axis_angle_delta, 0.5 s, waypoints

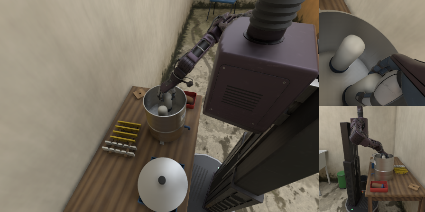R 338 -119 219, 0 1 -100, 72 69 1, 37, tips 19 16 104, 18 64 105, 3 67 106, -10 63 102, -23 63 92. Base. Camera 70 342 810, 37 -52 -77, -87 -49 -8

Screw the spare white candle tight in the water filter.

position: 0.3 -0.4 0.9; rotation: -0.36 -0.08 0.93 1.4; gripper: 5.4; thumb: -0.2 -1.1 0.0; index: 0.1 1.0 0.0; middle: 0.0 1.0 0.0; ring: 0.0 1.1 0.0; little: 0.0 0.9 0.0
base: 0.0 0.0 0.0
